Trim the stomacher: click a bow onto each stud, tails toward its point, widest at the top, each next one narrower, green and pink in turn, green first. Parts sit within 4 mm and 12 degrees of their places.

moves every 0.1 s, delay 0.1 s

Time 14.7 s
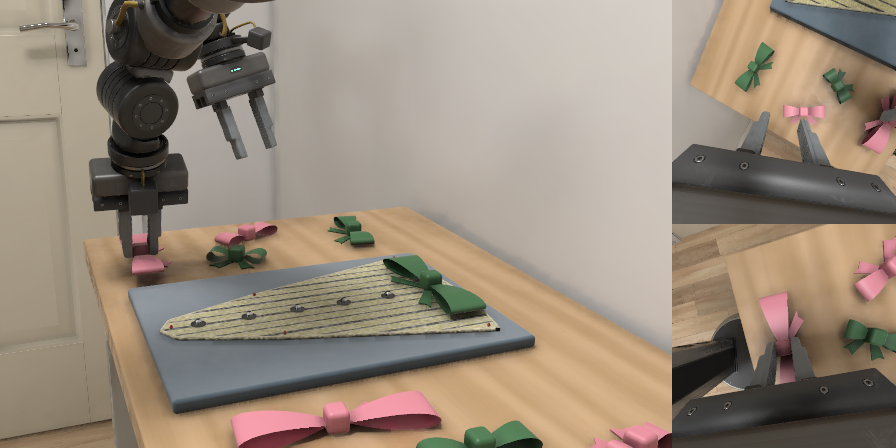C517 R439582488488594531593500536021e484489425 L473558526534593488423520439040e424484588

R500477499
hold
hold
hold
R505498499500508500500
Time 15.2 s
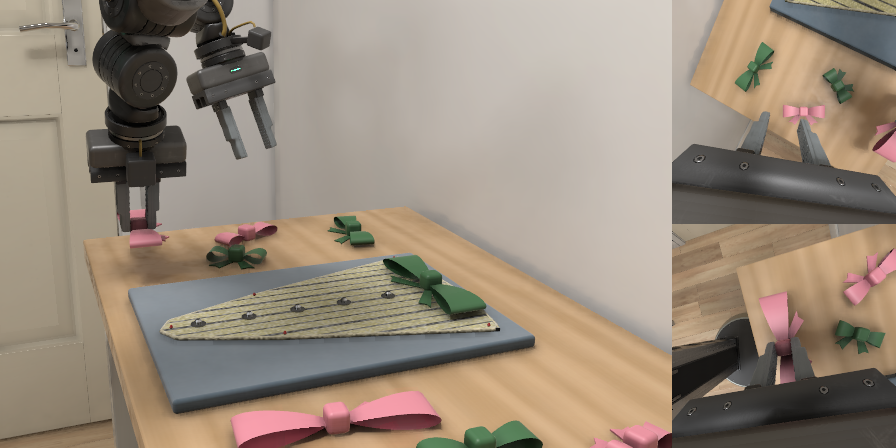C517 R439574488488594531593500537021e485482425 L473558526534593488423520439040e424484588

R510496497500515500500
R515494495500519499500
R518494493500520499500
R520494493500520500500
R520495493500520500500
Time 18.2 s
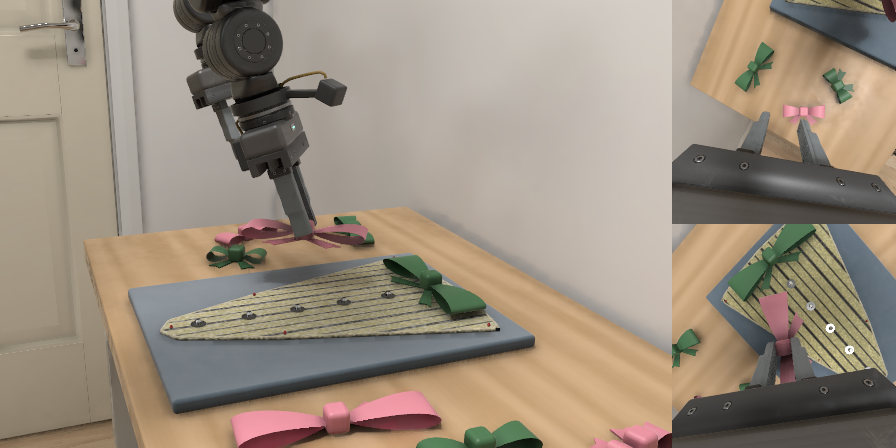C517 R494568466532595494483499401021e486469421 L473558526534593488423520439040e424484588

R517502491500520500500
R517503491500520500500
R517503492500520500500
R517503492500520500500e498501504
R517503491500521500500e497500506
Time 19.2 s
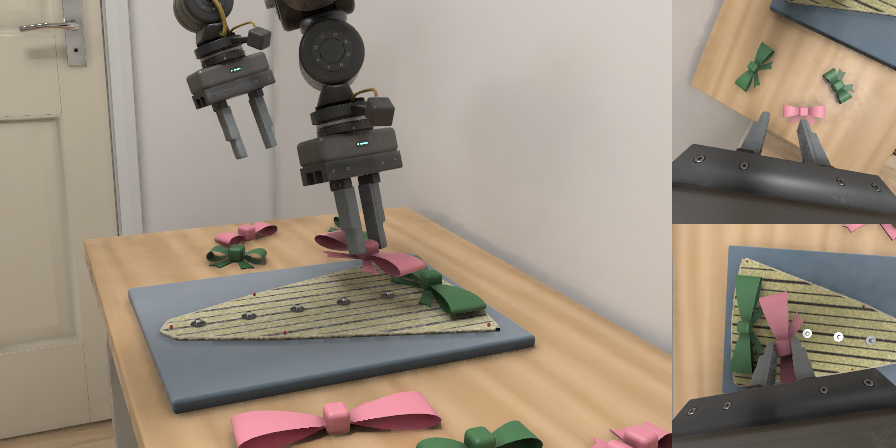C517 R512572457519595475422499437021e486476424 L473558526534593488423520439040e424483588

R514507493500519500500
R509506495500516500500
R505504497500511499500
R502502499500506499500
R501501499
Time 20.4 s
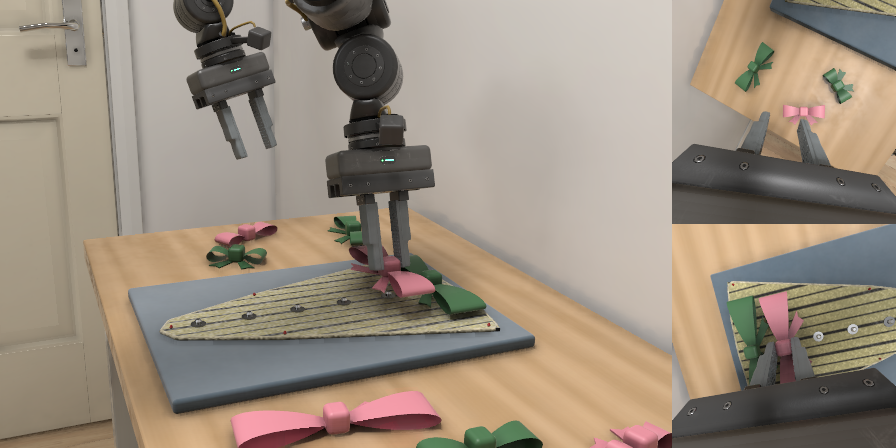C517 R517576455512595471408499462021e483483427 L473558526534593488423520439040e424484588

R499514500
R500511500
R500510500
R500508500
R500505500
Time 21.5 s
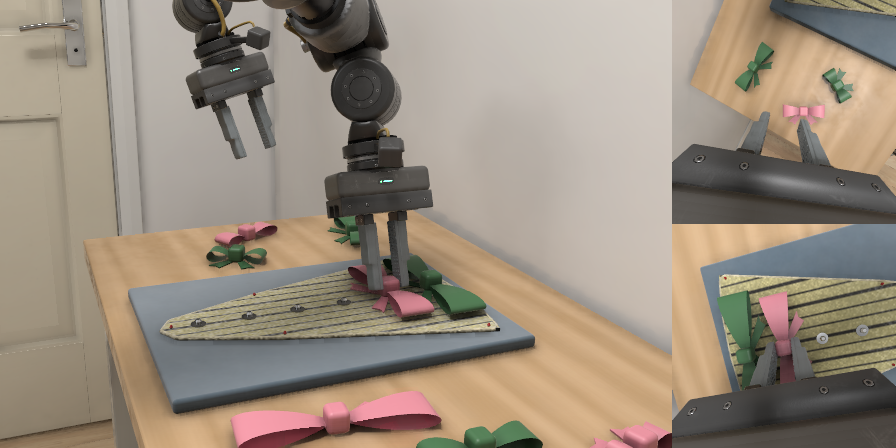C517 R517582455512595470408499461021e482488430 L473558526534593488423520439040e424484588

hold
hold
hold
hold
hold
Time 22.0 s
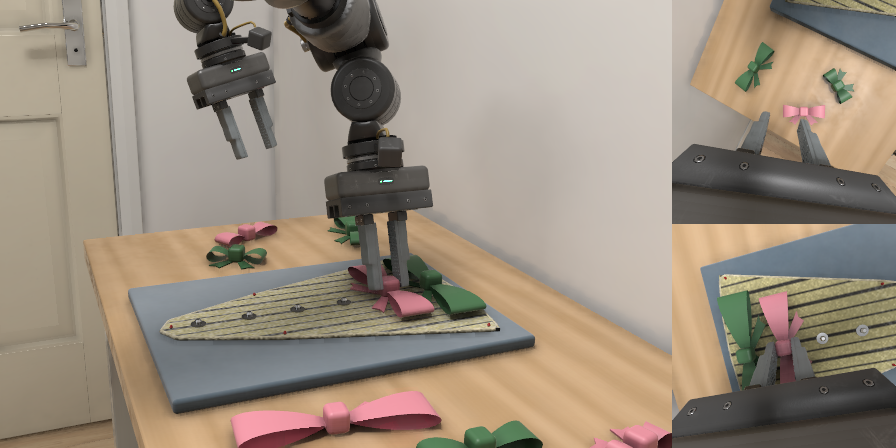C517 R517582455512595470408500461021e482488429 L473558526534593488423520439040e424484588

R499499500501500501519
hold
hold
hold
R501493500 L507501499499502501500
R501479500 L519503499497507502500
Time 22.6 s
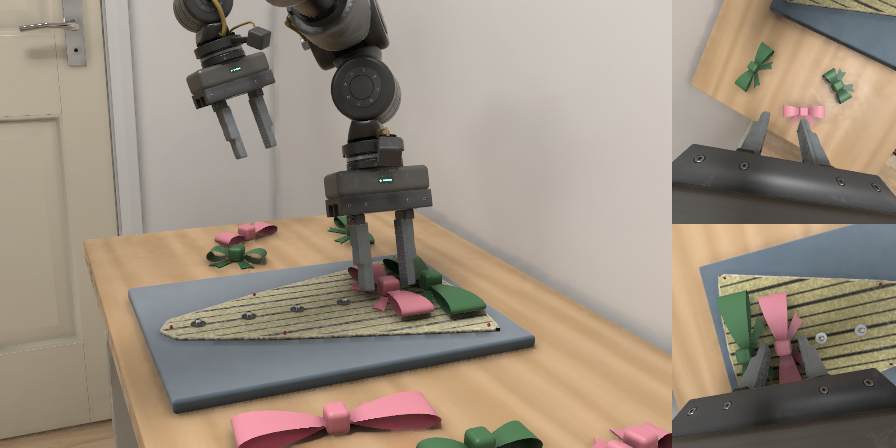C517 R517581455512595470408499461040e482488429 L473558526534593488423520439040e424484588

R498468492501501499500 L532506498496511503500
R493465477502502497500e518455464 L542508498495513503500e514503491
R490468464503503495500e518447455 L547511498495513504500
R487471455503503495500e513446453 L547515498496514504500
R485476453503504495500e510458451 L542522498497514505500
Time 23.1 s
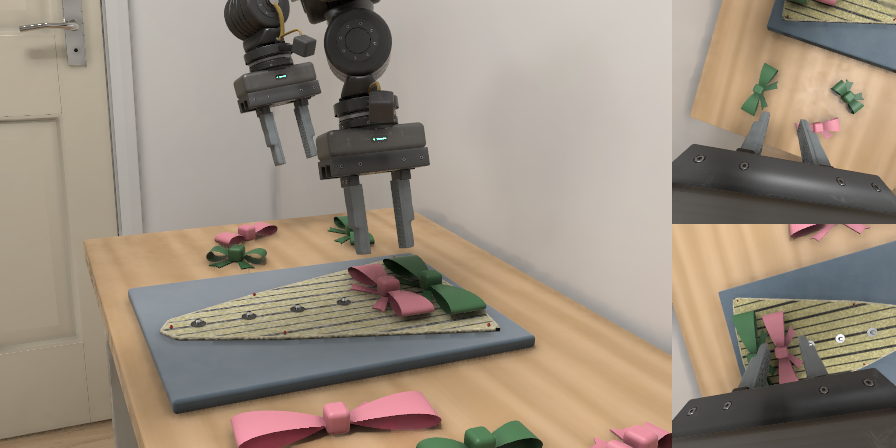C517 R515567447515595473407504463040e489471416 L490562525525594476412511453040e430486584

R485477452504504495500e508466448 L539529499497514505500
R485481452504504495500 L531532499497512505500
R485483450504504496500 L520531499498511504500
R484485449504504496500 L510521500500508502500
R484488449505504496500 L502511500500504501500
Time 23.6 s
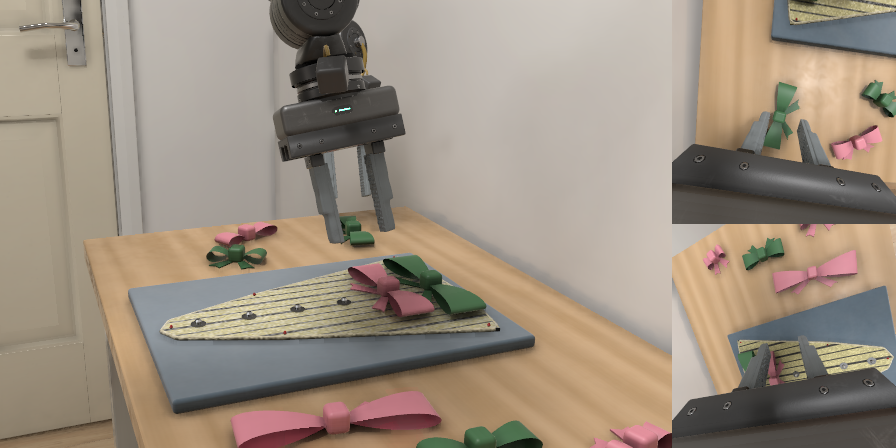C517 R507555421523595479406517470040e493453384 L508577525509594466403500476040e447492569

R483494449505504496500
R483501450505504496500e495498445
R486509456505503497500e494503453 L501500500
R489515467505503498500e497515459
R493514481504502499500e499518472
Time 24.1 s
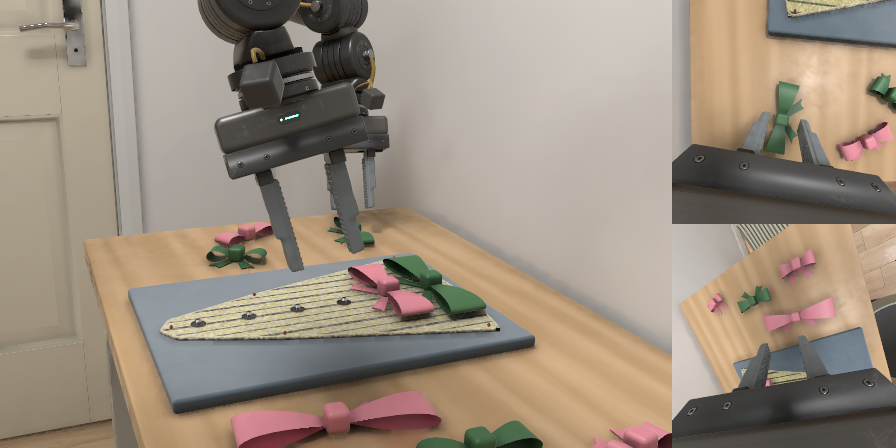C517 R500554398529595486406525477040e491452362 L508578525508594466402500478040e448493568

R497508491e499511486
Re499503497
hold
hold
L500510500501500500500
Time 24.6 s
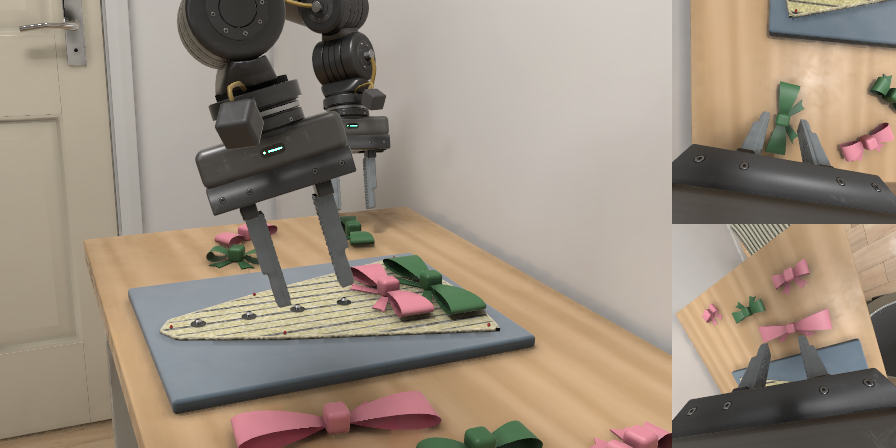C517 R499558393529595488406527480040e491456354 L508579525508594466402500478040e448493568

L500520499
L500521499
L500514500500500500472
L500507500
hold
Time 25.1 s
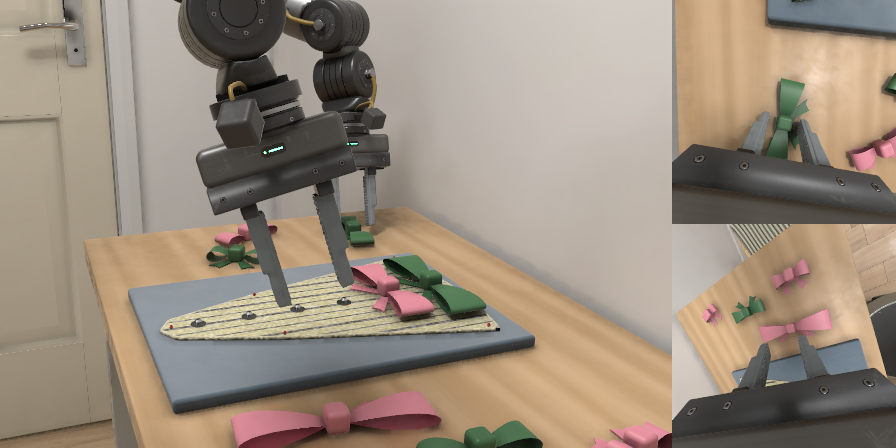C517 R499558393529595488406527480040e491456354 L508586525507594466402500478029e449497566

hold
hold
hold
L500499501
L500493501
L500484500
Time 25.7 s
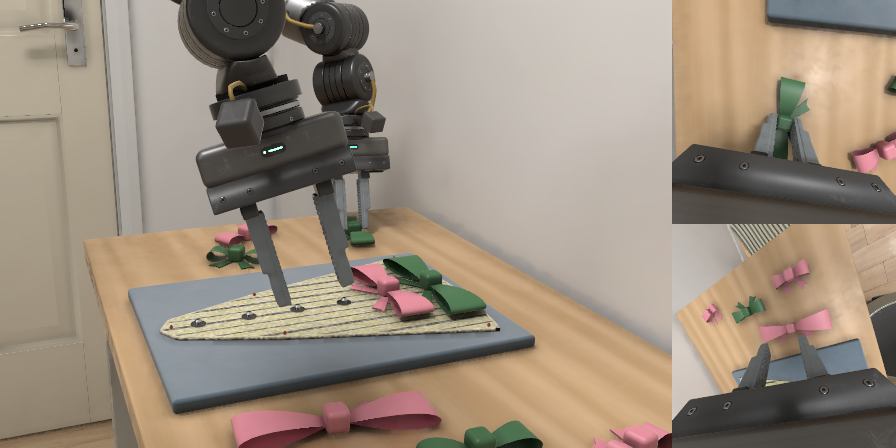C517 R499558393529595489406527480040e491456354 L508586525508594467402500478021e449497566

L500473499
L500468499
L499477500
L499491500
hold
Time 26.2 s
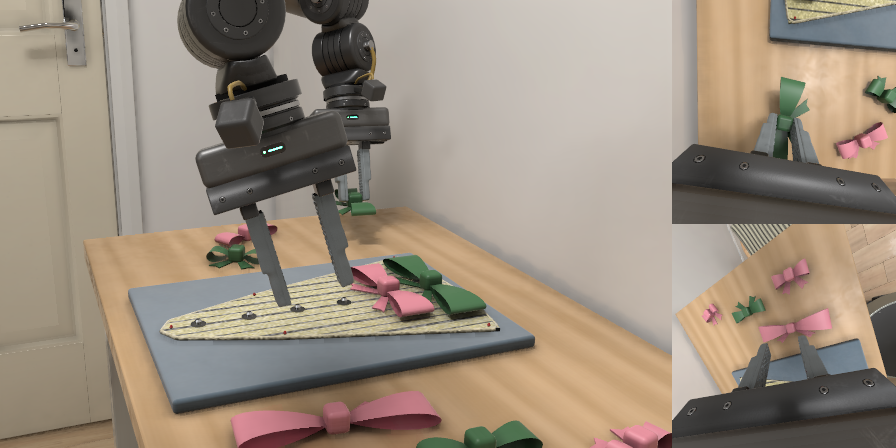C517 R499558393529595489406527480040e491456354 L508575525508594467402500478021e448491569

hold
hold
L499495486500499500500
L498490472500498500500
L498487459500497500500
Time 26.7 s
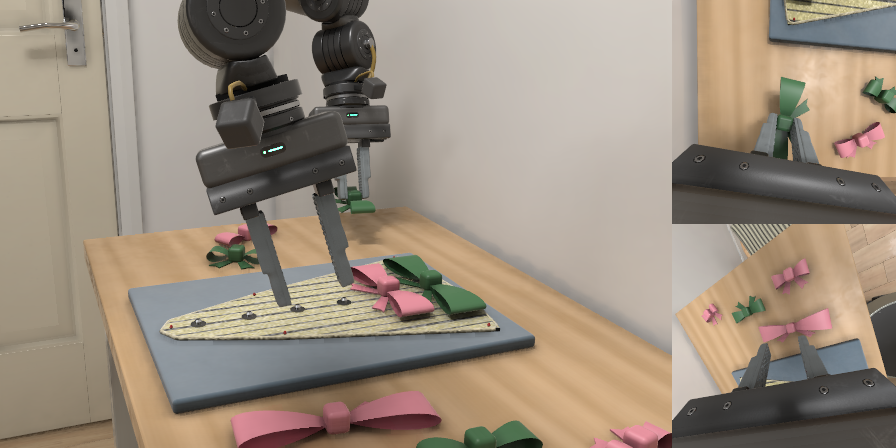C517 R499558393529595488406527480040e491456354 L508574523508594466403500477021e448491568

L497488453500497500500
L496490449500497500500
L497493449500497500500
L497495449500497500500
L497496448500497500500
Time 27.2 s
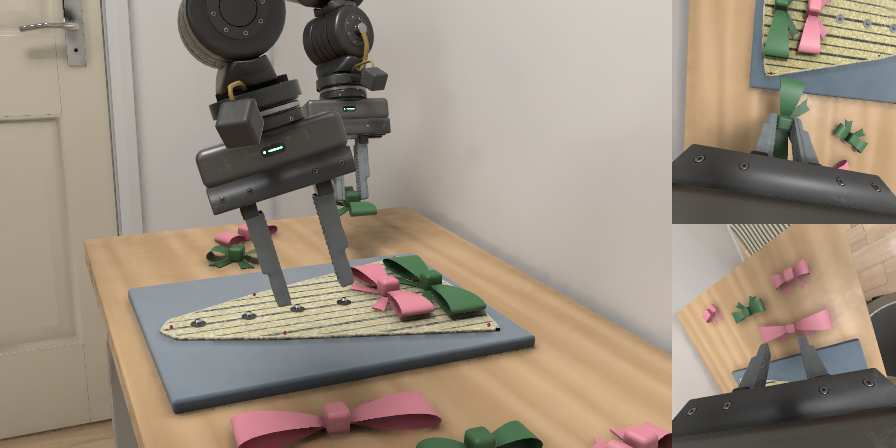C517 R499558393529595488406527480040e491456354 L507569497510594467404500472021e456491558

L496498448500497500500
L496501448500497500500
L496503449500497500500
L497505449500497499500
L497508450500497499500
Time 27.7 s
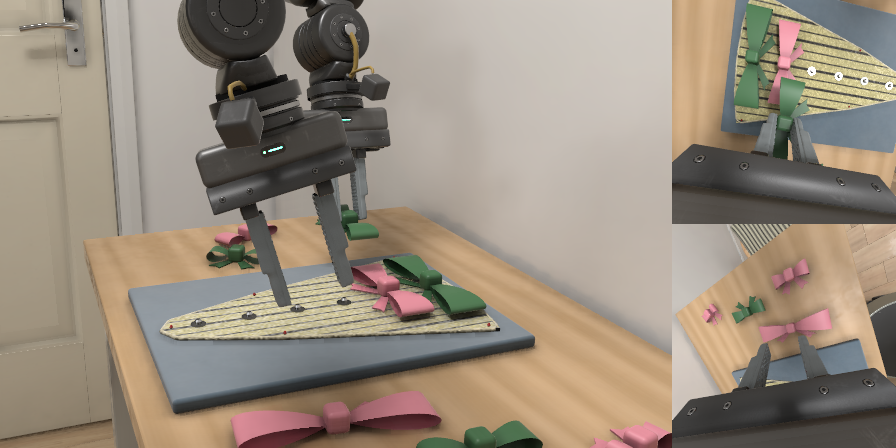C517 R499558393529595488406527480040e491456354 L505569470511594468406500466021e465493540

L497511452500497500500
L497513461500497500500
L498513472
L499510486
hold
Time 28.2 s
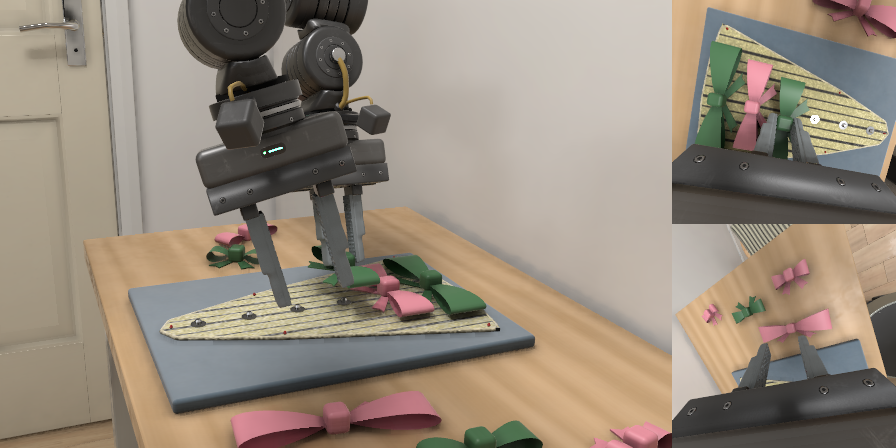C517 R499558393529595489406527480040e491456354 L504575450513594469407500462021e469498525

L500501500
L499500500500499500500
hold
hold
hold
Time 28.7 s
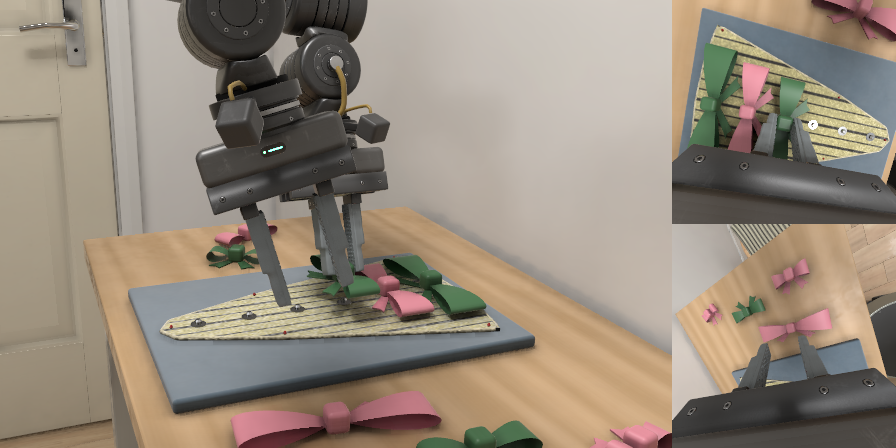C517 R499558393529595489406527480040e491456354 L504575450513594469408500461021e469499525

L500506500
L501512500
L500515500
L500512500
L500509500
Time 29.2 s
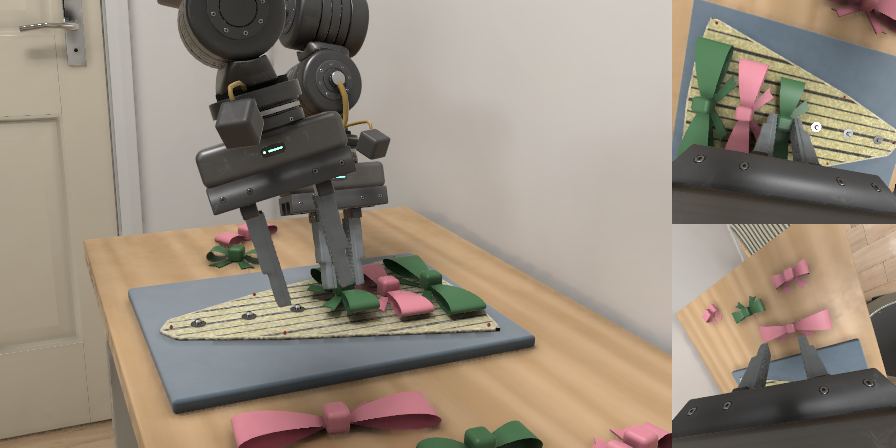C517 R499558393529595489406527480040e491456354 L504580450513594469408500462021e468501524

L500508501
L500505501
hold
hold
L500502501
L500499501
